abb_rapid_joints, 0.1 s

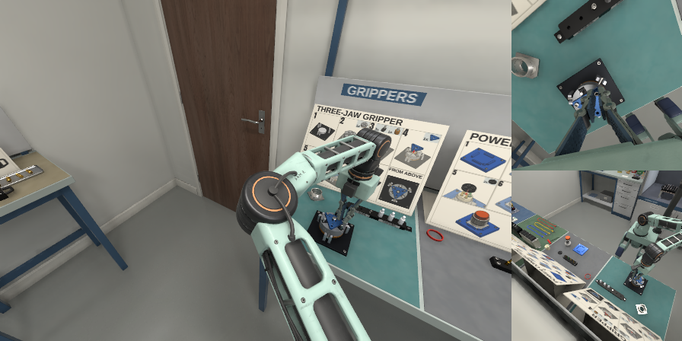R joints -64 69 -90 92 -112 -88 -10, 535 149 86, 1 -1 -100, -31 -95 1, 9. Torso joints 335. Base. Camera -5 180 607, 70 41 -59, 51 -86 0
MoveAbsJ [-64.1,68.7,-89.6,92.0,-111.6,-88.0,-9.8], vmax, fine, tool0;
g_MoveTo 8.6;
Set_torso [334.6];
Set_base [0.0,0.0,0.0];

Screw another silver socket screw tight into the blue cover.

MoveAbsJ [-63.6,71.1,-92.0,91.5,-109.0,-90.7,15.9], vmax, fine, tool0;
g_MoveTo 0.0;
Set_base [-0.2,0.0,0.0];
